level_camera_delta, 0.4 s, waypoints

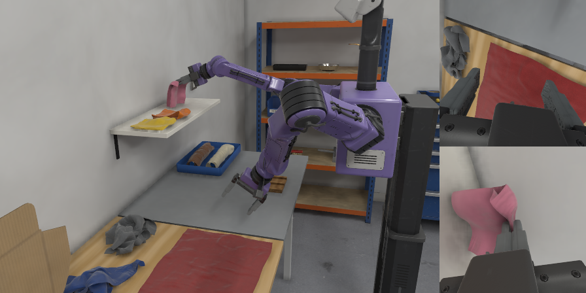R -192 269 1735, -90 34 27, -33 -94 10, 4. L 45 583 1144, -53 80 29, 80 58 -16, 94. Base. Camera 732, -1 32 95, 100 3 0

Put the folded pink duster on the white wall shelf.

R541538488501500502499 L500500500 B500500500
